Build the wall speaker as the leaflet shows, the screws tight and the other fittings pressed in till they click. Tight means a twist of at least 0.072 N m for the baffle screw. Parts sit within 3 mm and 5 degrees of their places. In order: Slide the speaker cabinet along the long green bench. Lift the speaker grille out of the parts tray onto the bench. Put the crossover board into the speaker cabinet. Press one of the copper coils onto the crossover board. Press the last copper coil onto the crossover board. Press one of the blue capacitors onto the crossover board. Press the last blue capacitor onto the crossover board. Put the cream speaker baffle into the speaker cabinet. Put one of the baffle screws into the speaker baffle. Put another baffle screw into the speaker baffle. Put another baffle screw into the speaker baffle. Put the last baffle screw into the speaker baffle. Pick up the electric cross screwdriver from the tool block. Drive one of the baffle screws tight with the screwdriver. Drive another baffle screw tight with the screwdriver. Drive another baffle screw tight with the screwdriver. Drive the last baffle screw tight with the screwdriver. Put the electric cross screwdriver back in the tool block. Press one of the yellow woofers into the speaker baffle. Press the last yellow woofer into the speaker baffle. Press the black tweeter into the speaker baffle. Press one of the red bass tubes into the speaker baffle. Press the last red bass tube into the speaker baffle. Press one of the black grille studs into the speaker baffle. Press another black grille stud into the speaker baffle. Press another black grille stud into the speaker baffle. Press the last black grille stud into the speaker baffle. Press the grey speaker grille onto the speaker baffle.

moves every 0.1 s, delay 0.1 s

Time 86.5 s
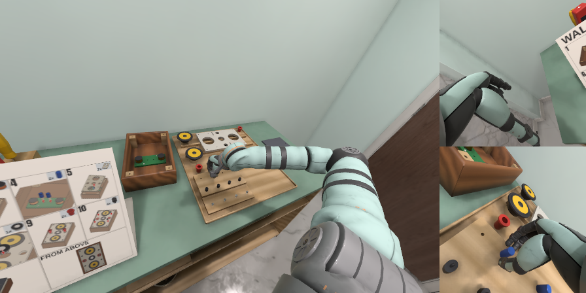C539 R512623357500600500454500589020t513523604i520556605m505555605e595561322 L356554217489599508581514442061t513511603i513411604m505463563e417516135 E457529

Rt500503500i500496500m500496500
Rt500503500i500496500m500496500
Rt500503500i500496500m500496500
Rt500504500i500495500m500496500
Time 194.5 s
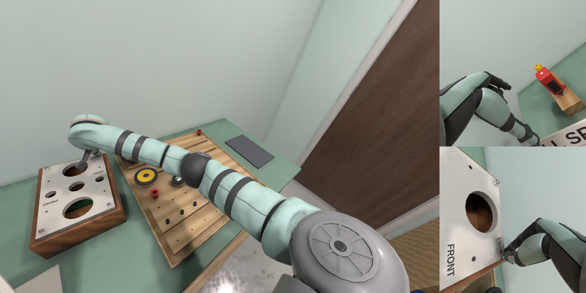C539 R407609352507592539405495530000t512533605i514542605m505537562e499577317 L356554216489599508581514442061t513511603i513411604m505463563e418516135 E457529

Rt501491499i499513500
Rt500493500i499510500
hold
Rt500499500
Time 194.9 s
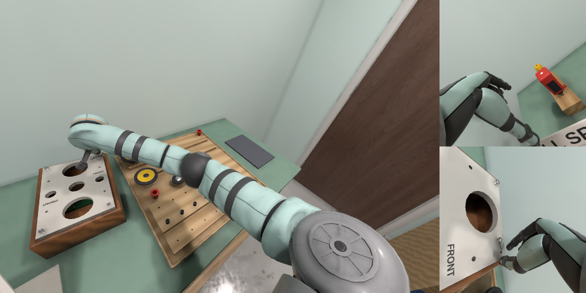C539 R407609352507592539405495530008t512524604i513553606m505537562e499577317 L356554216489599508581514442061t513511603i513411604m505463563e418516135 E457529

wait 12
L502499500
L506502505500500498500
L512506514500501494500e480517506
L520510524500502491500e469528510
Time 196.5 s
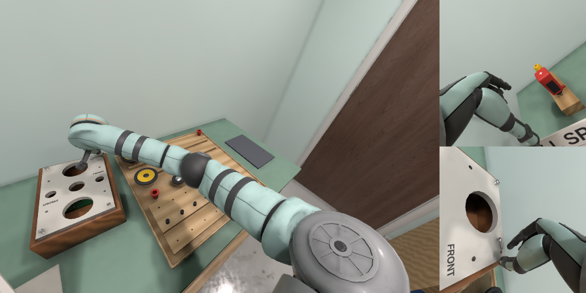C539 R407609352507592539405495530009t513524604i513555606m505537562e499577318 L357555217490599508581513442061t513511603i513411604m505463563e417516135 E457529

R501499500 L528511533499504489500e462534519
L535508540497506490500
L540502545496507493500
L542494545496507497500
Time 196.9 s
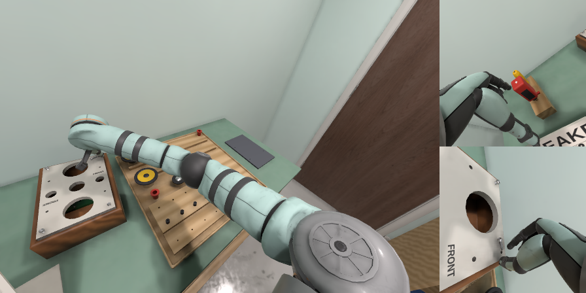C539 R407609352507592539405495529009t513524604i513555606m505537562e499577318 L369560232506600506578499438061t513511603i513411604m505463563e402530143 E457529

L541488541497508502500e470525554
L537485535498508505500e478520554
L530484527499506506500e486511546
L521487518500504505500e492507534
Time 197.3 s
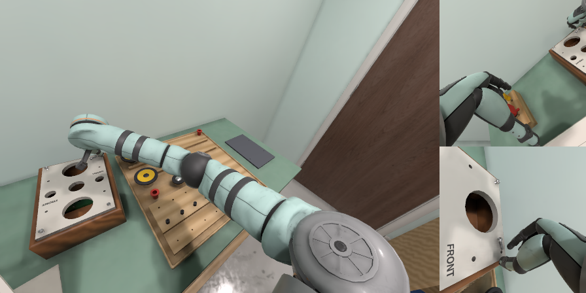C539 R407609351507592539405495530009t513524604i513555606m505537562e499577317 L386556250505600500571497429061t513511603i513411604m505463563e388540165 E457529

L512493509500502503500
hold
hold
L501498499
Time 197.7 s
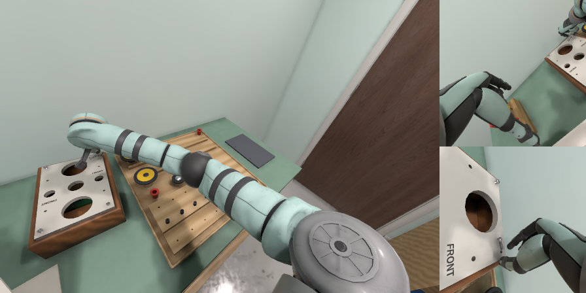C539 R407608351507592539405495530009t513524604i513555606m505537562e499577317 L391552255500600500568500427061t513511603i513411604m505463563e387541173 E457529

hold
R502494500
R503484500
R509474501499501501500
